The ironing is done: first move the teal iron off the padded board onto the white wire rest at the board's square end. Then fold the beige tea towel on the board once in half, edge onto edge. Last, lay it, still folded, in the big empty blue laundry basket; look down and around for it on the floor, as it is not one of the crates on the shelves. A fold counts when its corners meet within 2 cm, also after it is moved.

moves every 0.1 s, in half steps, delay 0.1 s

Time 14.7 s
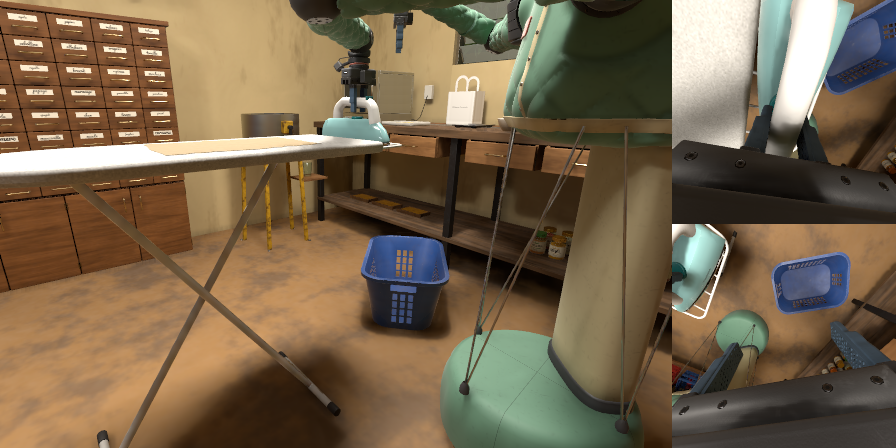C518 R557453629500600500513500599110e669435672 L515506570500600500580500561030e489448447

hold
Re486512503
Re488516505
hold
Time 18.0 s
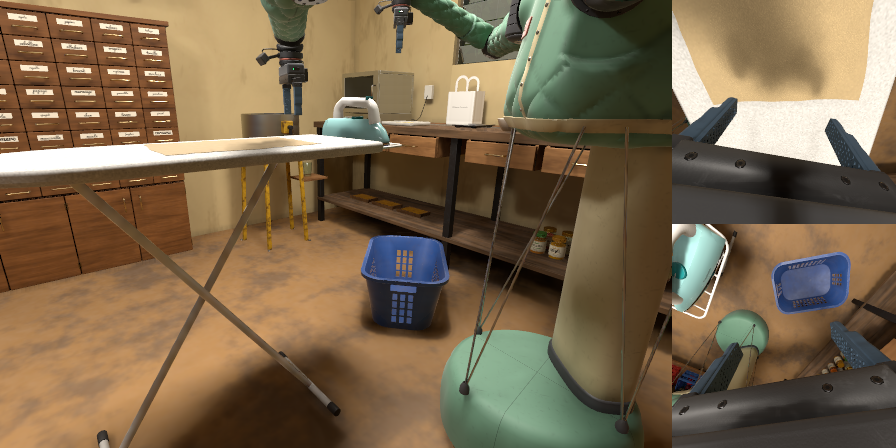C518 R557453628500600500513500599110e667440672 L464509528501600500461500592110e487450404

L476552478500470500500
L489552487500484502500
L497550492
L500540496
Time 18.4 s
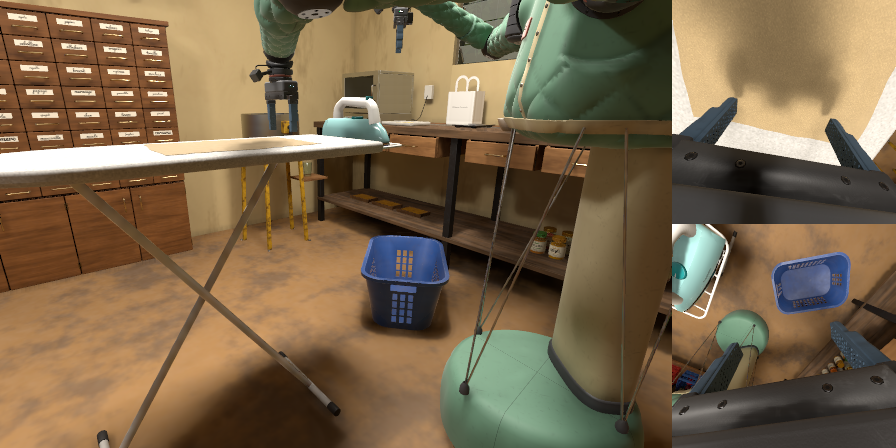C518 R556453628500600500513500599110e667440672 L458520524500600500440500580110e488456401

L502518498
L504504500
hold
hold
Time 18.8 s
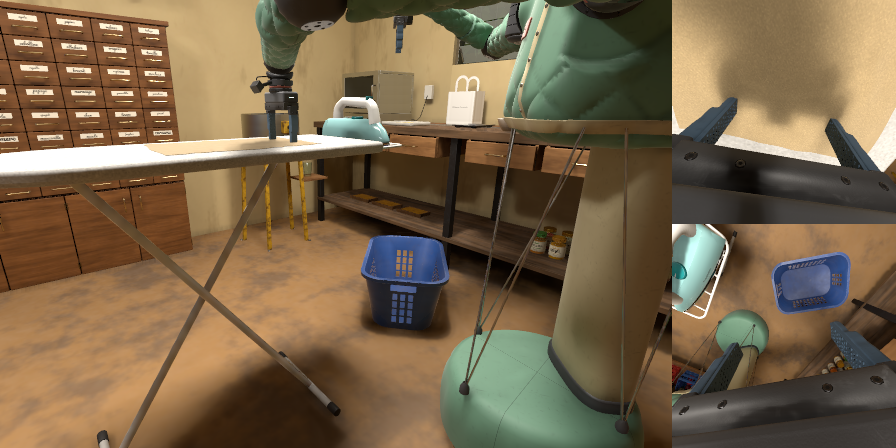C518 R557453628500600500513500599110e667440672 L458525523500600500440500580110e488459401

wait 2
L502498498
hold
L502500498
L504500498
L518500504
L537500513
L550500520
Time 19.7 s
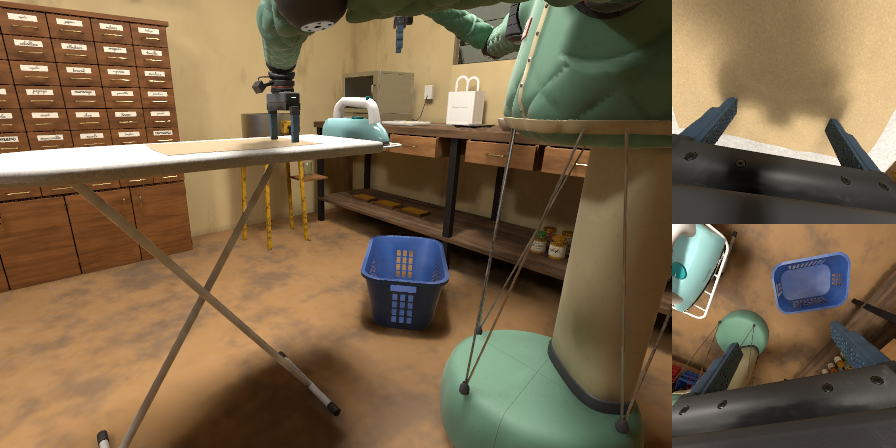C518 R557453628500600500513500599110e667440672 L460525524500600500440500580110e488459401

L552500521
L548500520
L542500516
L529500509
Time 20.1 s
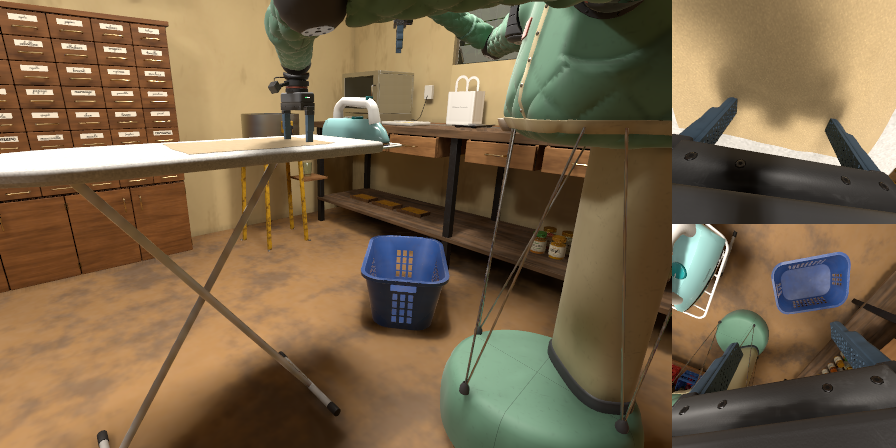C518 R557453628500600500513500599110e667440672 L470525529500600500440500580110e488460404

L514500503
hold
hold
R488506473500494500500 L500478496
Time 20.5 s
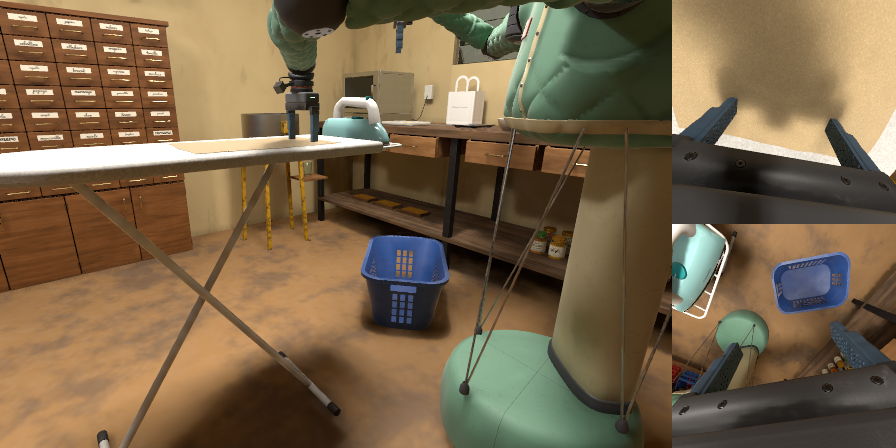C518 R557453628500600500513500599110e667440672 L472525529500600500440500580110e488461404

R473516446500488500500 L495454492e498476498
R457526420500482500500 L482432482e497462490
R450530408500480500500 L471426470500500500490e498460482
R447534400500478500500 L460440453e501474472
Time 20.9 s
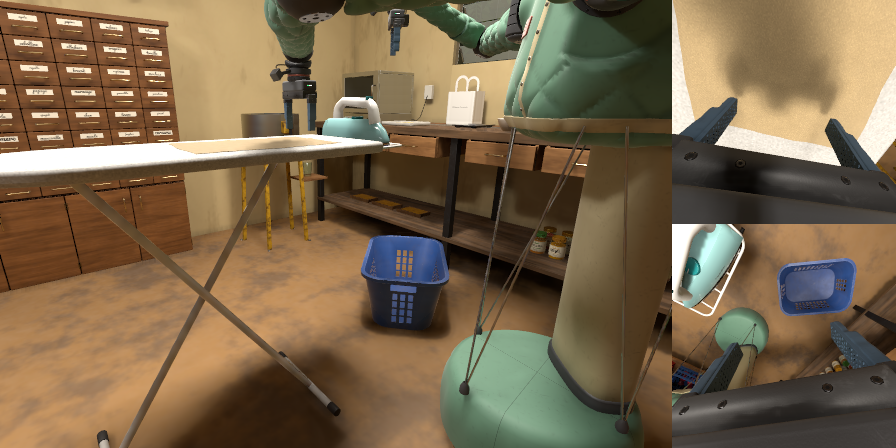C518 R550457617500600500504500600110e658438674 L470516527500600500440500580110e488456403

R447532400500478502500 L448456440500500500482e505480461
R447532400500476502500 L446474433e508488453
R447534400500476500500 L441478429502500500492e508494457
R447532404500478500500 L444482431e508492459
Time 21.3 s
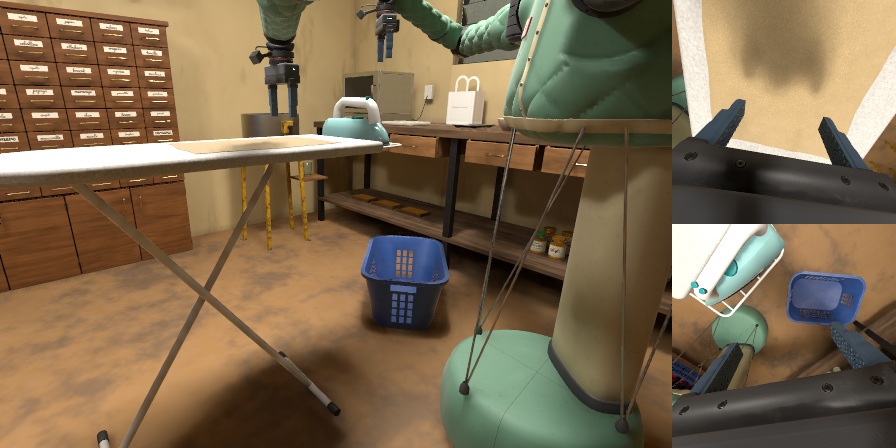C518 R538464597500600500487500599110e634438675 L459508515500600500440500580084e488451394

R447534400500478500500e370504483 L442484431500500500492
R449532404500478502500e375506477 L444484431
R447532400498478502500e373504469 L441482429500500500492
R447536400498478500500 L441484429
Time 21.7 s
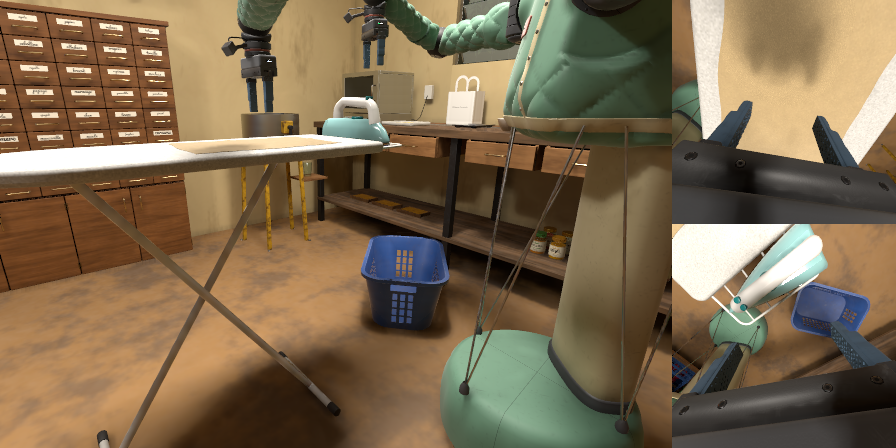C518 R526472577500600500471500596110e609438672 L446505501500600500440500580069e491448384

R447532402500478500491 L442482431500500500492
R447534402500480502500 L442482431
R447536402500482502472 L443484429500498500492
R447536404500484500500e384518438 L443482429
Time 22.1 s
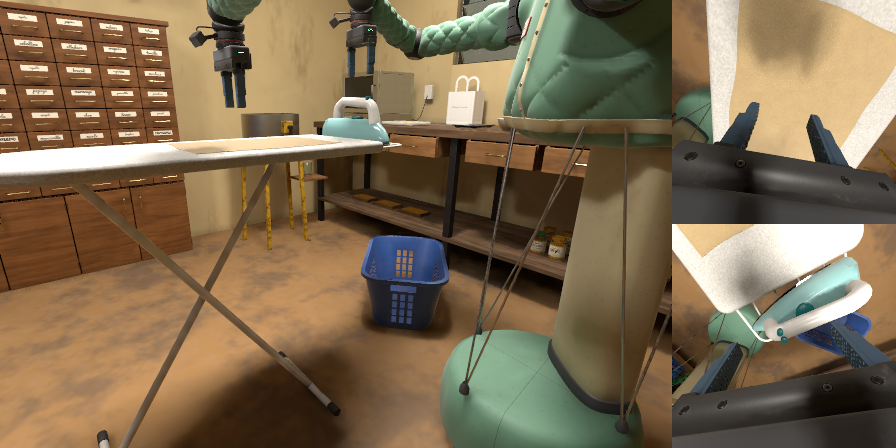C518 R514480557500600500457500590100e582441664 L433502487501600500440500580053e493447376

R449536404500484500473e390516434 L444482431500500502492
R449536404498486502500e397520431 L444482431e503492490
R449536402498486502482e401524427 L444484433500500500494e503492492
R449536404500486502500 L446482437e503492494
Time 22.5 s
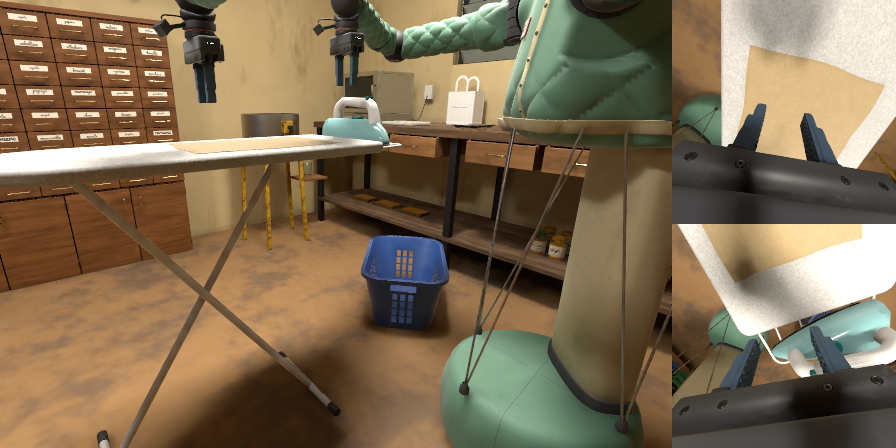C518 R503488537500600500448500585053e560445651 L421499473501600501440500580038e495446371

R452536412500488500491 L455488444500500500497
R462528429500490500500 L466488457
R473520448500492502500 L477490470
R488506475 L491494487
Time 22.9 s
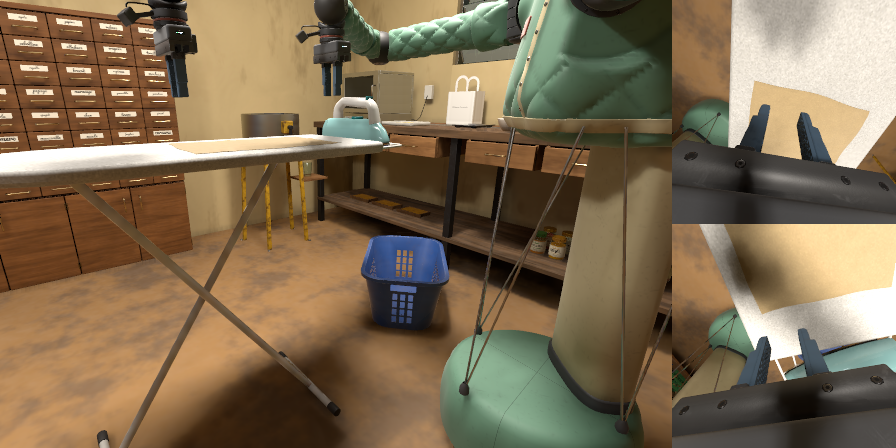C518 R493495520501600501441500580035e542448636 L411497462501600501440500580036e496444368

hold
R502498500498500500500
hold
hold
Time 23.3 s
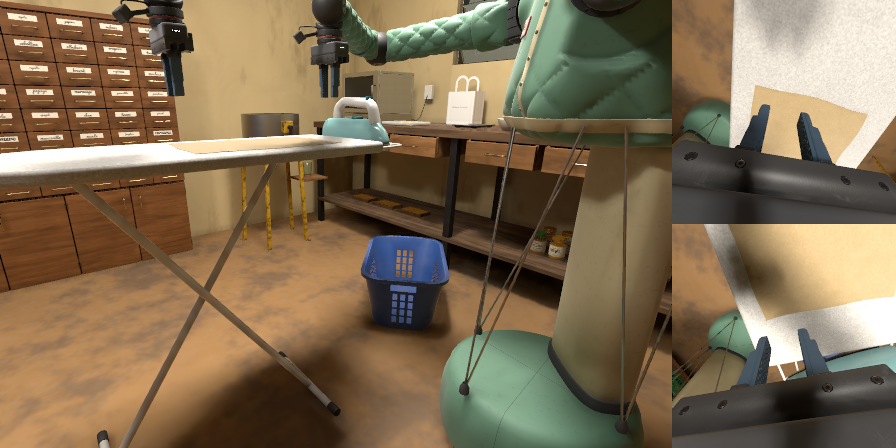C518 R492496518500600500440500580035e540449633 L410496461501600501440500580036e496444367

L502500500
R504498504
R505498506 L504500504
hold
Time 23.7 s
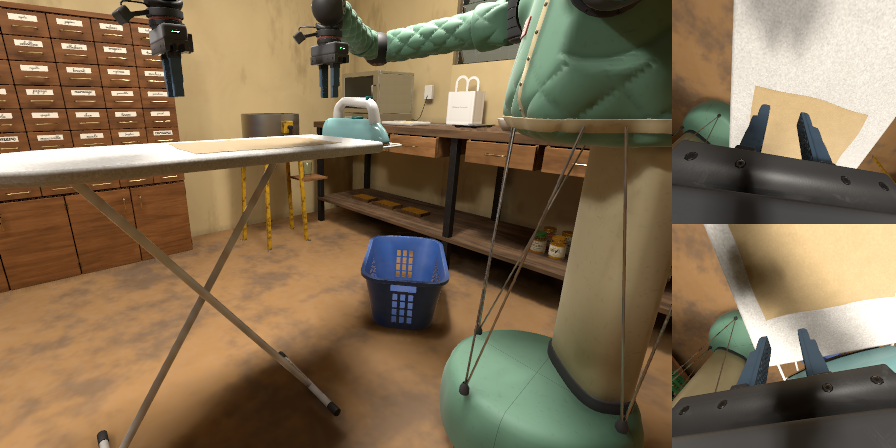C518 R492496518500600500440500580035e540449634 L410497461501600501440500580036e496444367

L502498502
hold
hold
R507518489 L517518492
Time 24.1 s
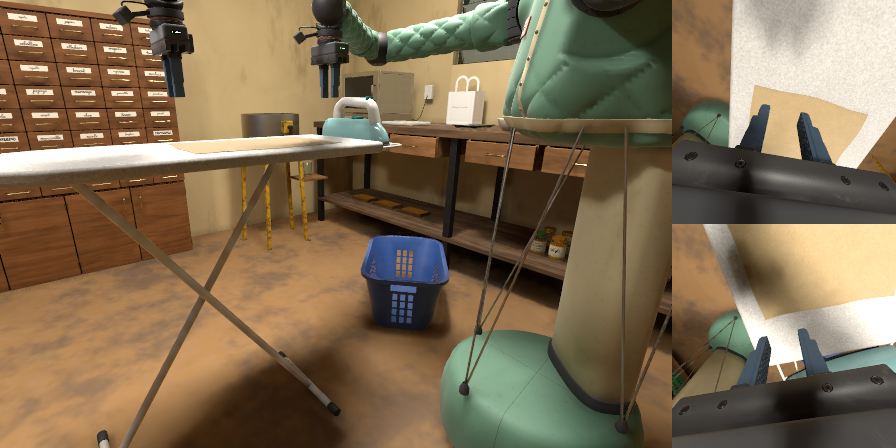C518 R492496518500600500440500580035e540450634 L410497461501600501440500580036e496444368

R512542479 L531540483
R517564468 L544562474498500502500e515528469
R517570466 L548566472
R517568470e486536477 L546566474
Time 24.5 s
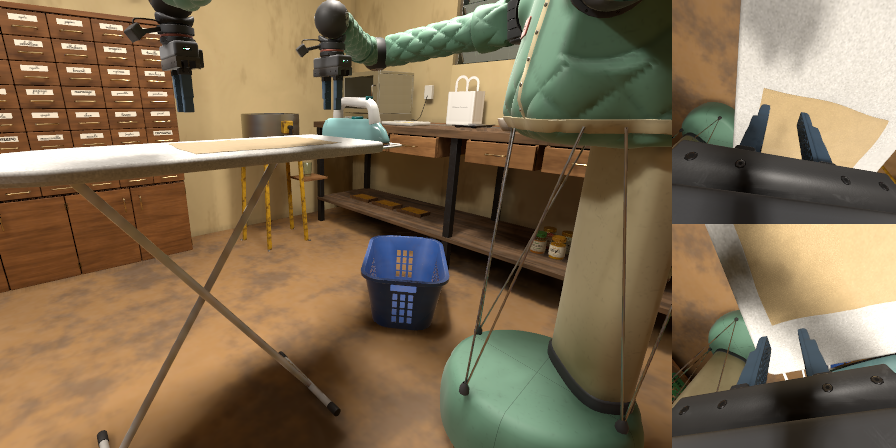C518 R494506514500600500440500580035e539454632 L417506458500600500440500580036e499447362

R514562477 L538562479
R511554483 L527550486
R507550489 L517546492
R504542496 L508540497
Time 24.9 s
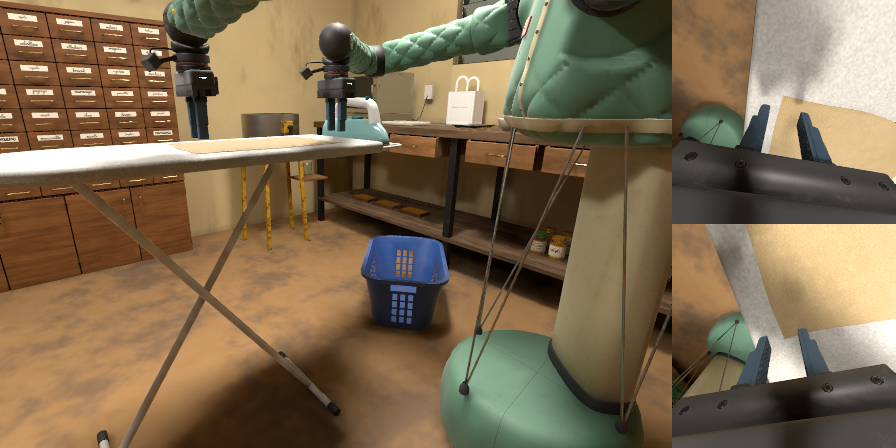C518 R497519509500600500440500580035e537461628 L423519454500600500440500580036e502453356

R504538500 L504538500
R502522502 L502522502
hold
hold
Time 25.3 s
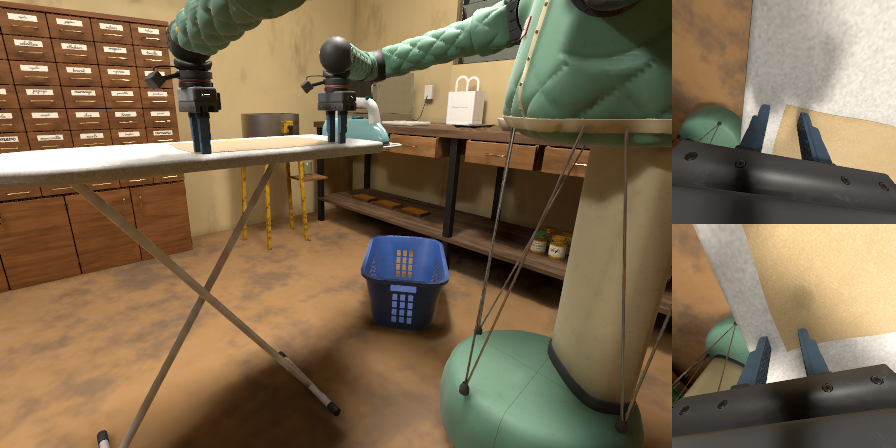C518 R497525509500600500440500580035e537465628 L424525453500600500440500580035e503457355

L502498500
R502498500
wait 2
R502498498 L502496500
hold
L502496502
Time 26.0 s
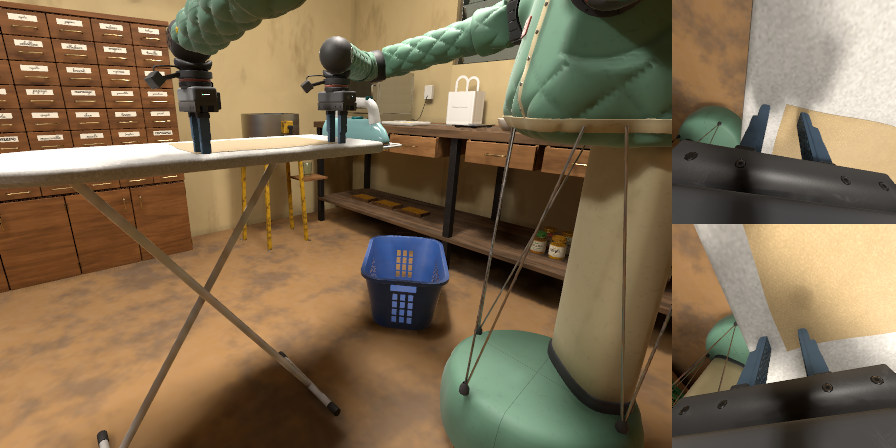C518 R497525509500600500440500580035e537465627 L424525453500600500440500580036e503457355

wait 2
R502500502 L502498500
R502502502 L502502500
R502504500 L502504500
L502504500
L502506500
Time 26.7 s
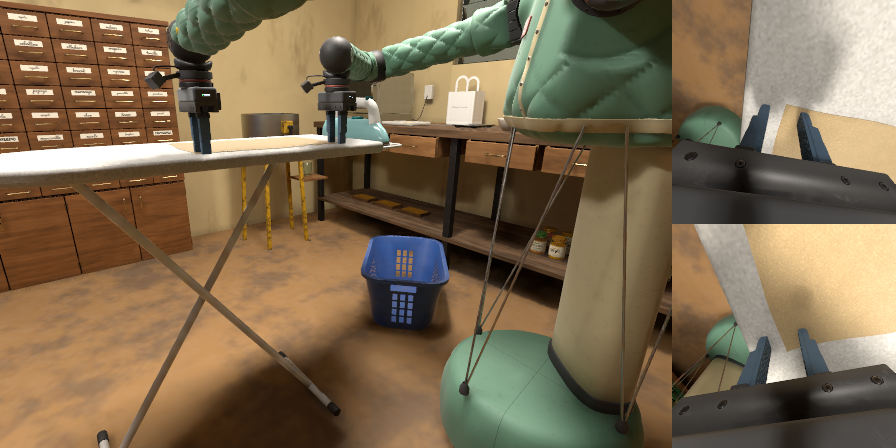C518 R497525509500600500440500580035e537466627 L424525453500600500440500580036e503457355

hold
R500504504500500500491 L500504502500498500491
R497504508 L497504508
R493504511500500500484 L495504510498500500483
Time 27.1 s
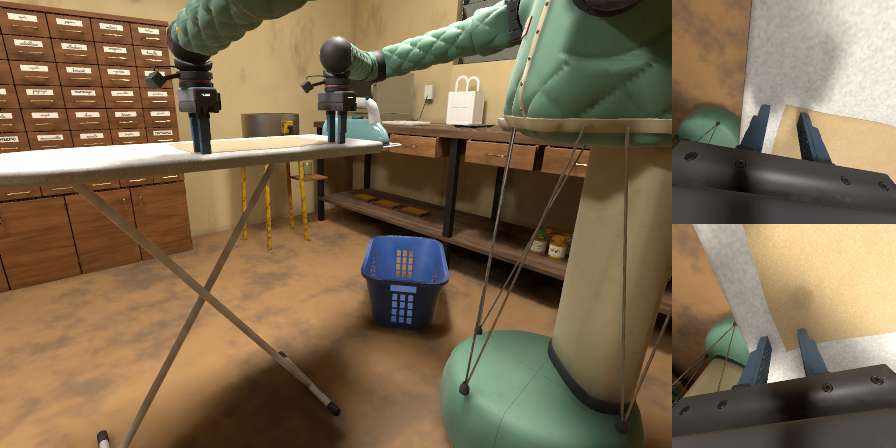C518 R496525509499600501440499580026e537466627 L424526454499600501439499579034e503457355

R495504510 L495504510
R495504510498500500493 L497504508500500498493
R493504511 L497504510
R495504510500500500495 L497504508500500500495
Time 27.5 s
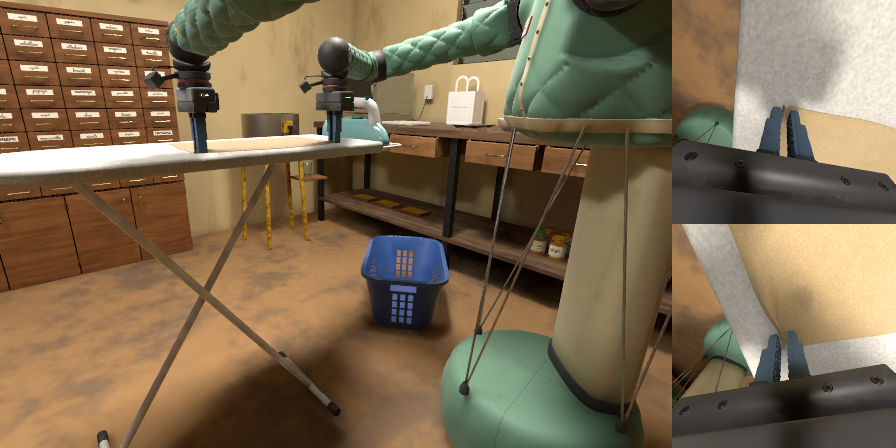C518 R495525511499600500440500580010e538465628 L422525455500600500439500579010e502457358

R497504508500500500495 L497504508500500500495
R499502506
hold
R500504502
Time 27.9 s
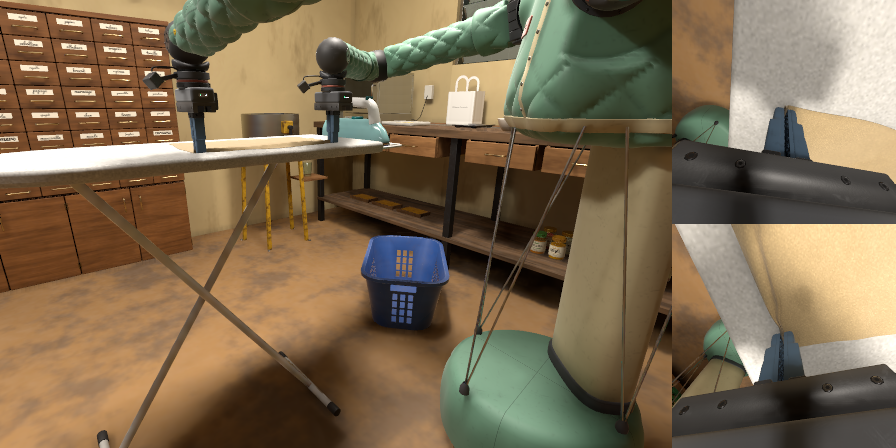C518 R494525512500600500439500580003e538465629 L421525456500600500439500579003e501457359

hold
hold
hold
hold
R502504502
L500504502
hold
hold
L502504502
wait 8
R490486519498500496500 L490486519498500498500
R477468538493500495500 L477468538496500498500
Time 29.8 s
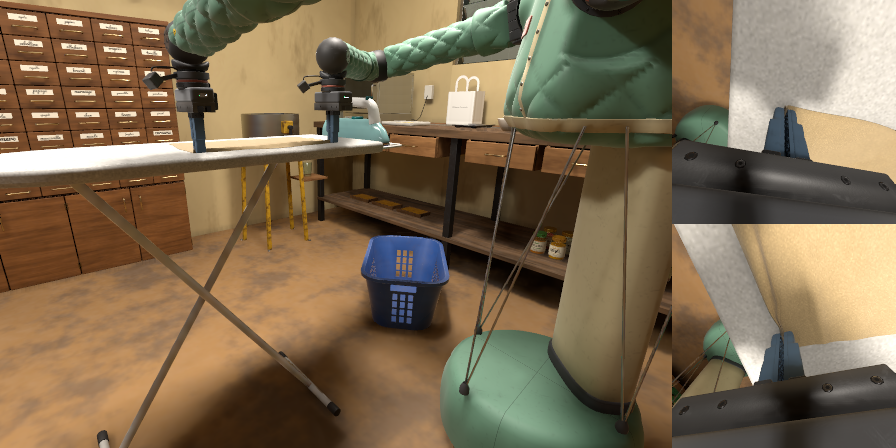C518 R494525512499600500439500580003e539465629 L421525457500600500439500579003e501457359

R468452551491500495500 L471450553496502496500
R469448553491500495500 L468444551494500497500
R468446551491500493500 L468444549494500497500
R466448551491500493500 L468450549496500496500
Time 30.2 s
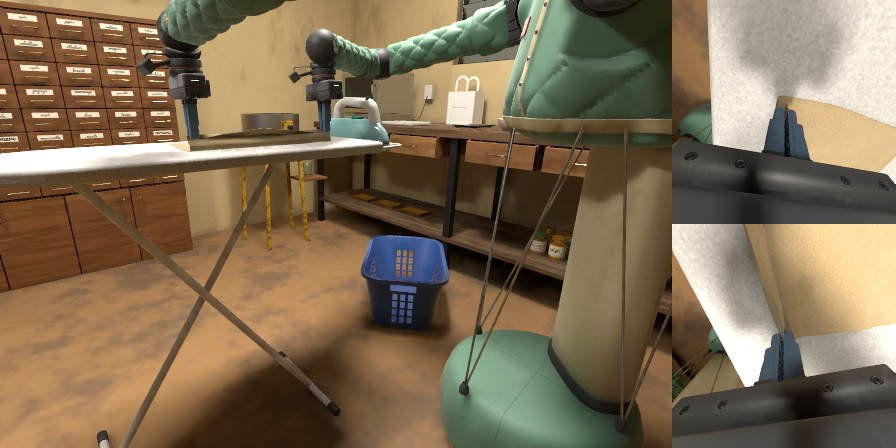C518 R488517521504600495440506579003e544462636 L415517466502600497440504580003e495454371

R463454556491500493500 L465454553496500496500e468478593
R463466558491500493500 L463466558494500497500e471480601
R461482560491500491500 L461480560494500497500e472488611
R463500558489500493500 L463498556494500497500
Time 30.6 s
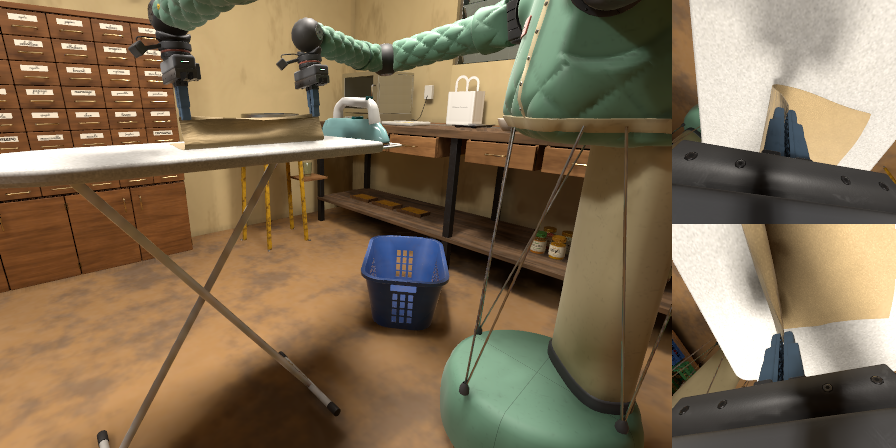C518 R480508533509599488440515579003e549458641 L407508477506600493440509579003e490448387

R464516551491500493500 L464516551494500497500
R466528549491500493500 L468528549496500498500
R468536547491500495500 L468536547496500498500
R470540545491500495500 L470540545496500498500
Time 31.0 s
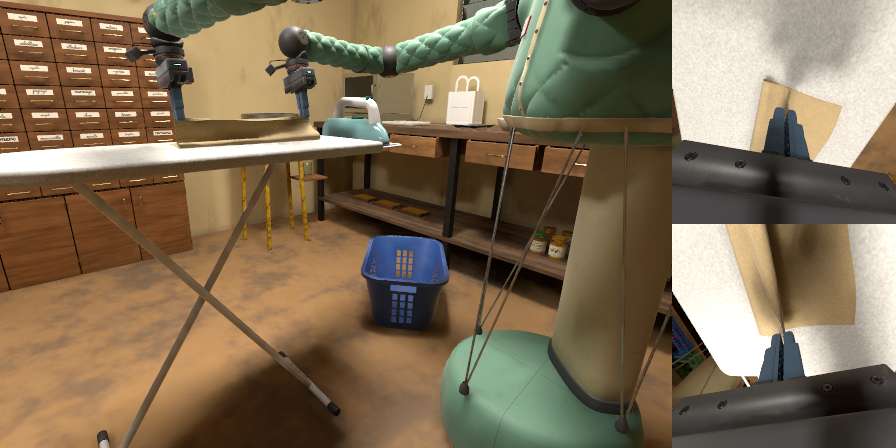C518 R472511544515597481441524577003e553460644 L399511489509599489440514579003e486449407

R470542543493500495500e500520496 L470540545496502498500
R470540543493500495500e497520494 L470540543496502498500
R473536539493500495500e495520492 L473538539496500498500
R479530532496500496509e493518491 L481530530496500498509
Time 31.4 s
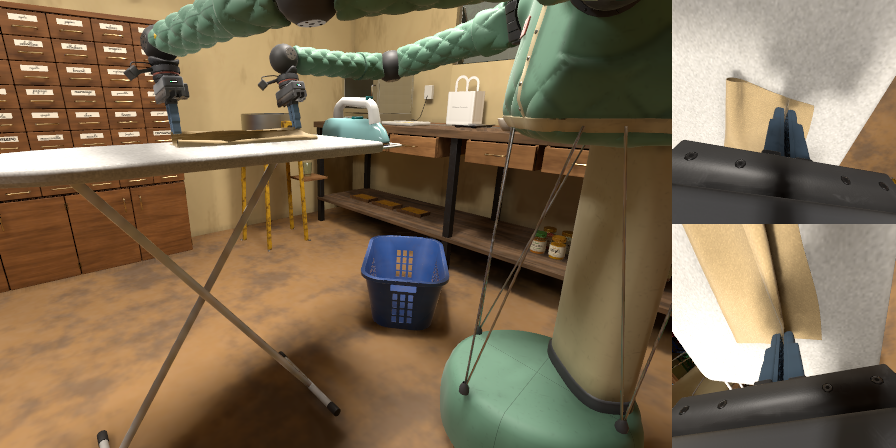C518 R465520554519595475442531575003e555464645 L392520499511598486441518579003e486453429

R487516517498500498500 L491516515
hold
hold
R500498500502500502504 L502496500502500502505
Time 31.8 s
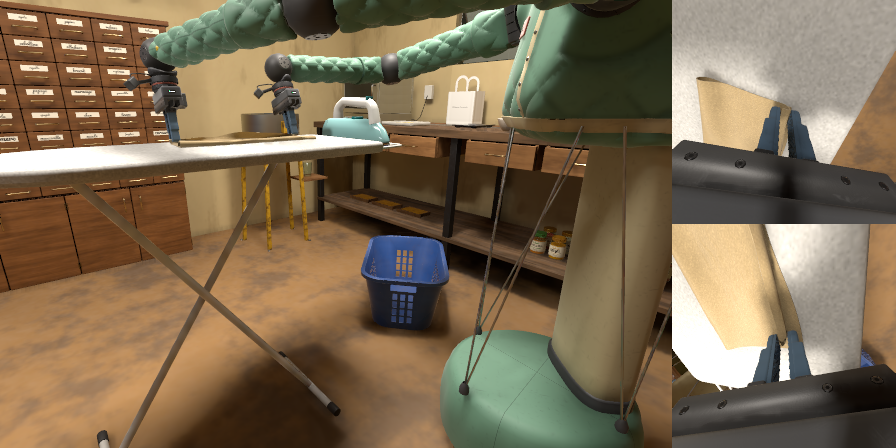C518 R462524559521594473443535574012e555465645 L389524503512598484441520578012e488455442

R491492515513500511500 L493490515507500507500
R482482526526500520500 L484480526515500513500
R486456519533490527500 L488458519519500514500
R497438506531476527509 L498440502519500514508e492482451
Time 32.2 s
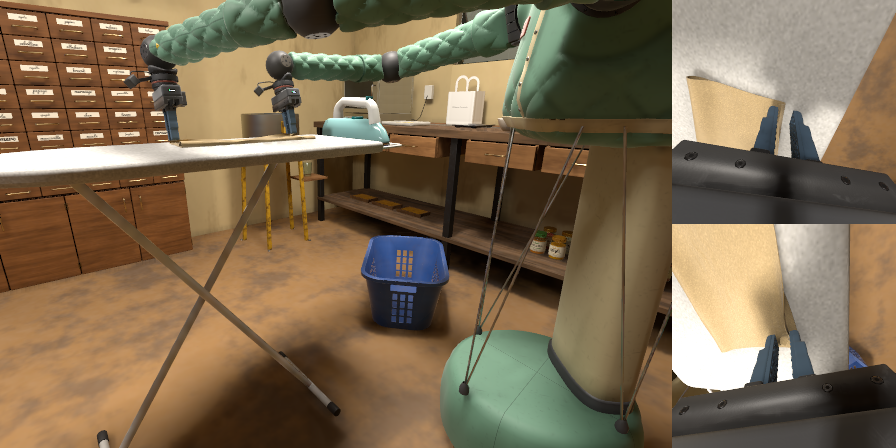C518 R460523562515597481441524577016e555463645 L387523507508599489440514579017e488455441

R507440493520458520500 L509440489515500511500e491476447
R513456487511444511507 L517456482509500505507e495488464
R515470487505438506500 L518468482
R515474485500436502507 L518476478502500500507
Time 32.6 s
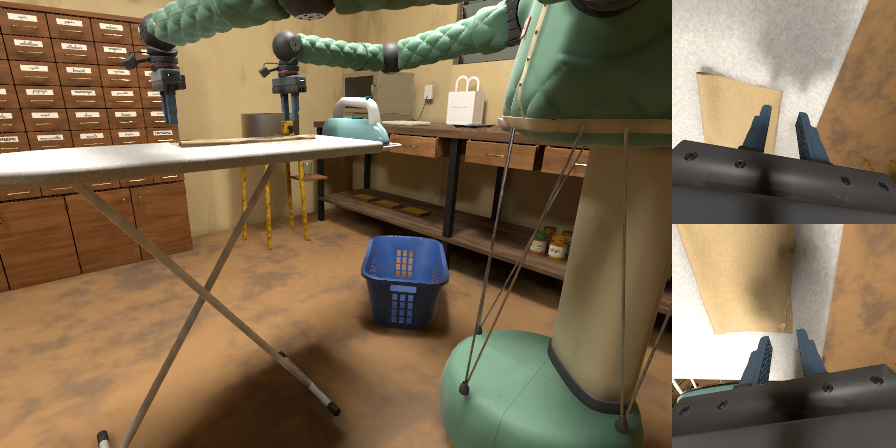C518 R461512562502600498420503560032e555455646 L387512506500600499440501580032e486449426

R517478482500436500500e491490495 L520478476
R517476482500436500506e489488493 L520478474500500500506
R518476482500436500500e491490495 L520478474
R518478482500436500507 L520478476500500500507
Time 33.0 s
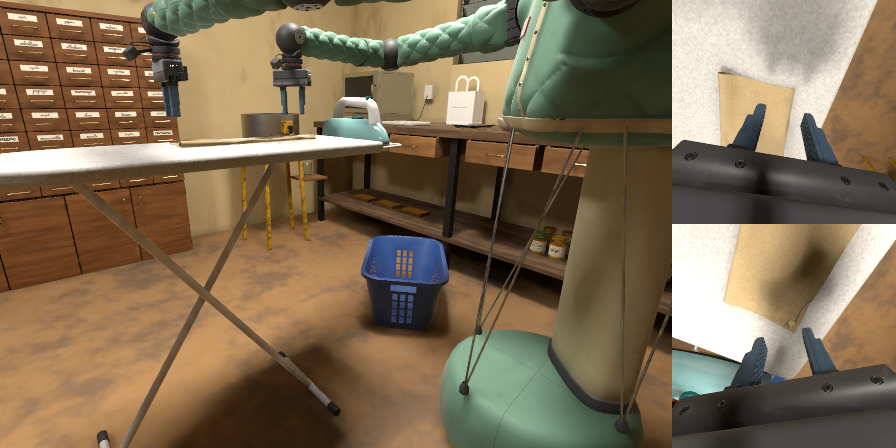C518 R464507559501600499401501517045e554452646 L391507502500600500440500580045e486448417

R517480482500436500500 L520478478
R517478482500438500506 L518478478500500500506
R517480484500440502500 L518478478
R515480485500444502500e491492493 L518478478
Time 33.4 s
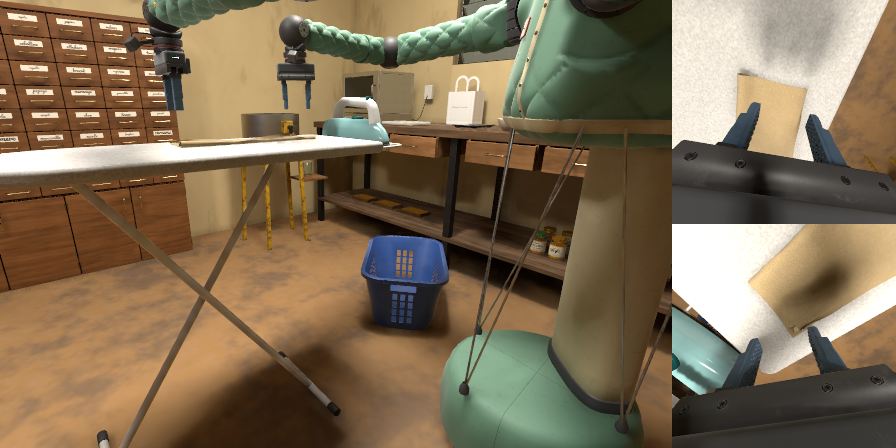C518 R467503556501600500404501471058e554451646 L394504497500600499440500580058e486447409

R513484487500454502500 L515482483
R509488489500468502500 L509488487
R506496495500484500500 L507496493
R502496498500496500503 L504496498500500500503
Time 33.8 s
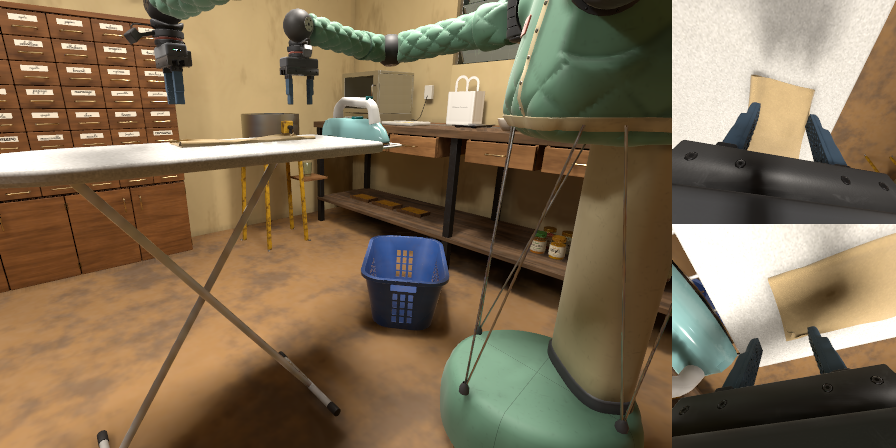C518 R469500553500600500419500441058e554449646 L397500494500600499440500580058e487445404

R502496498500500500500 L502498498
hold
hold
hold
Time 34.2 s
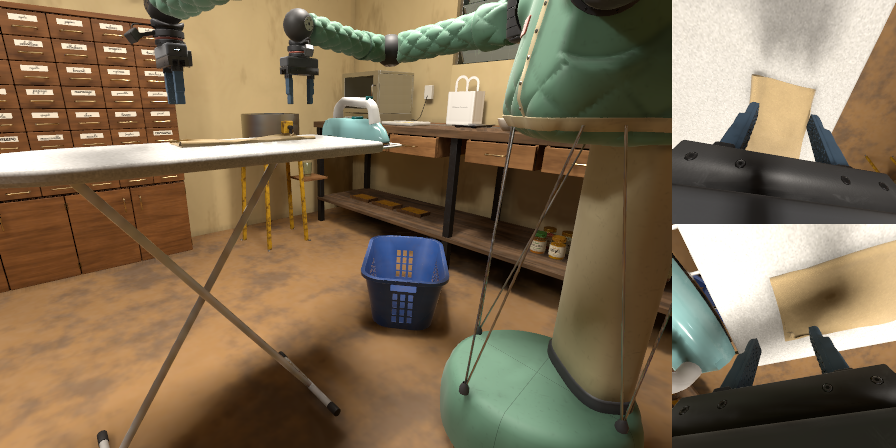C518 R469500553500600500420500439061e554449647 L397500494500600499440500580061e487445404

hold
hold
hold
L504498496
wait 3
R496512504500490500492
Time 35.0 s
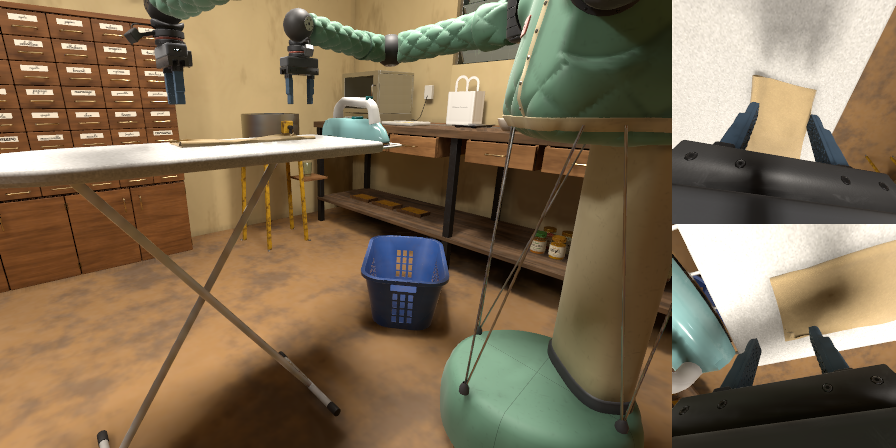C518 R469500553500600500420500440061e554449647 L397500493500600499440500580061e487445403

R489526511500480500481
R483538518500474500500
R480540522500470500471
R480544524500468500500
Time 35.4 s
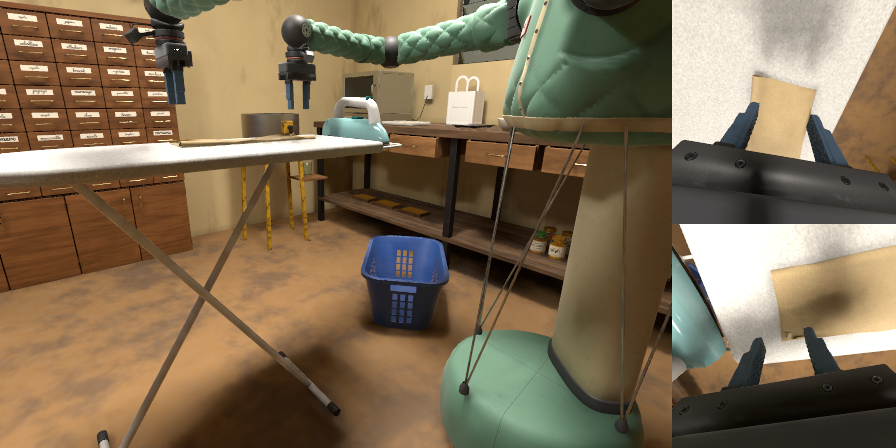C518 R467505556500600500428500431041e555451647 L397500494500600499440500580061e487445403

R482542520500468502495
R485534515500474502500
R489522511500482500500
R494510505500490500500e489504491
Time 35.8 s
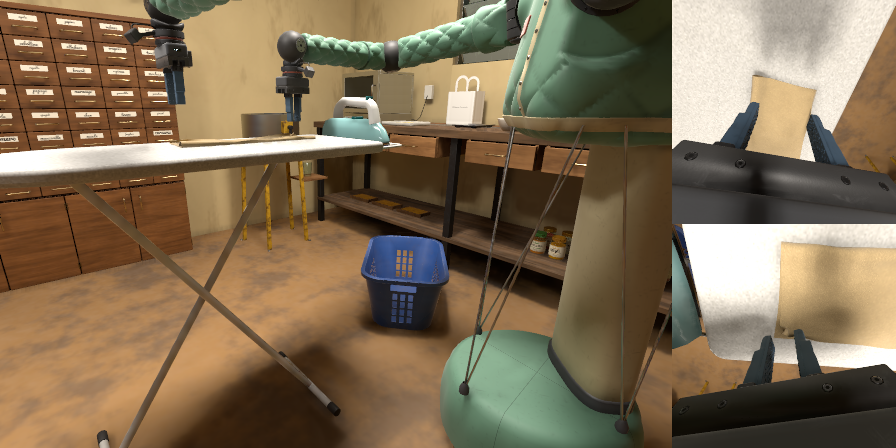C518 R463514561500600500445500417026e555455647 L397500493500600499440500580061e487445403

R500502500e489496493
Re491500495 Le500502520
L502496498
hold
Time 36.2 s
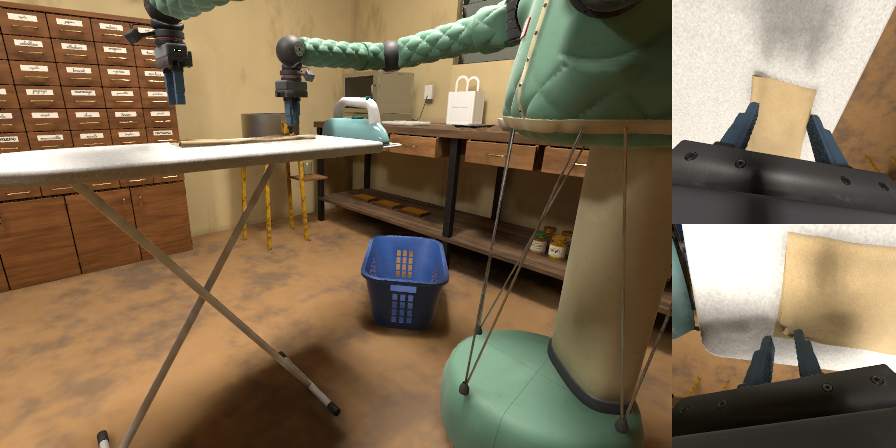C518 R462516562500600500449500414026e555454647 L397501493500600499440501580061e487445403

hold
R500498498
hold
R500496496
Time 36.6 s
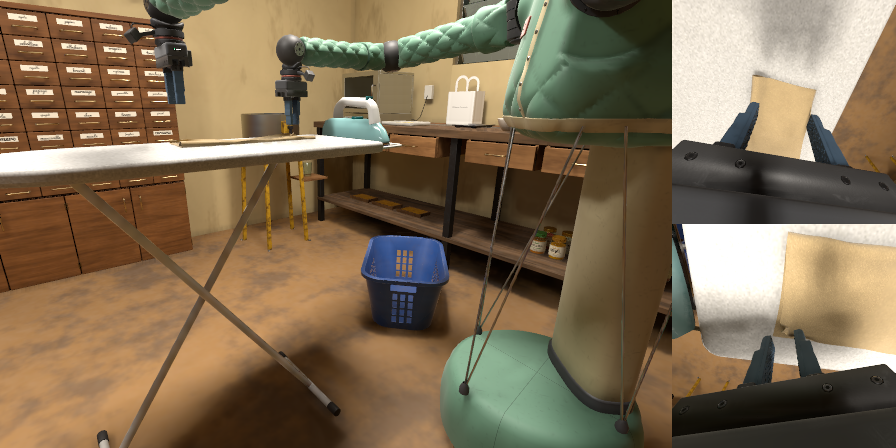C518 R462516562500600500449500414026e555454647 L397500494500600499440500580061e487444403

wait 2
R502498498
hold
R500502498502496500503
R500508496502488500500
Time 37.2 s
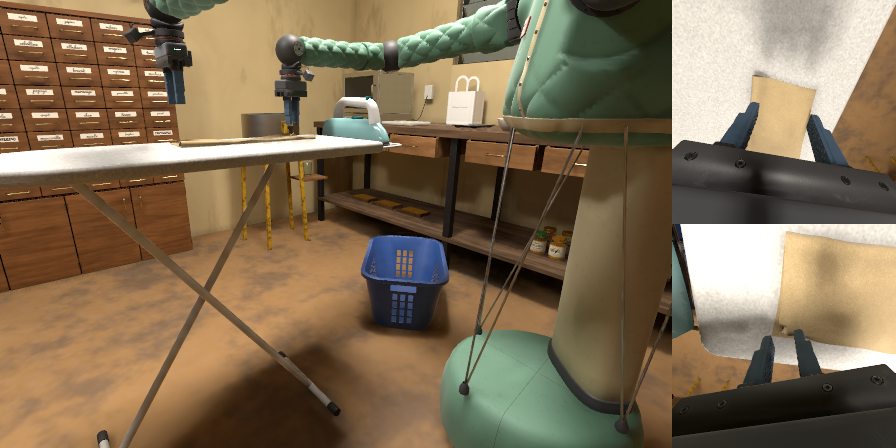C518 R462516561500600500449500414026e555454647 L397500493500600499440500580061e487444403

R499516494500482502504
R500522496500480502500
R500528496500484500500
R500532496500490500500
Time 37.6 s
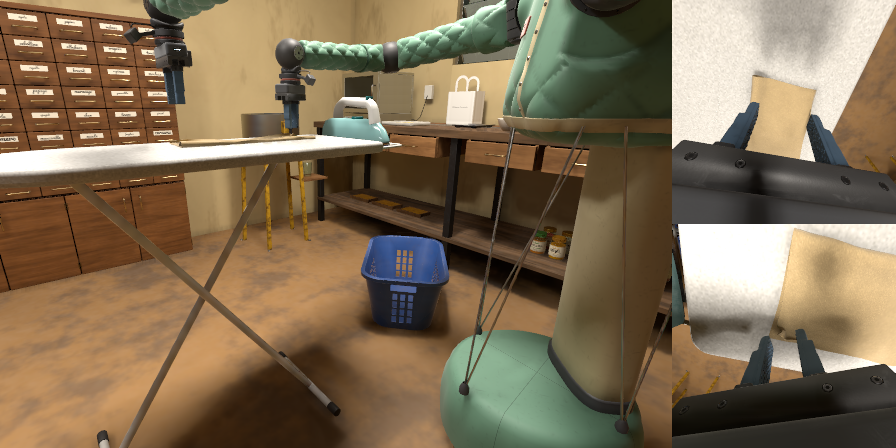C518 R461519561499600500458500409030e554456646 L397500493500600499440500580061e487444403

R502526498
R502512498
R502500498500500500489
R502496498
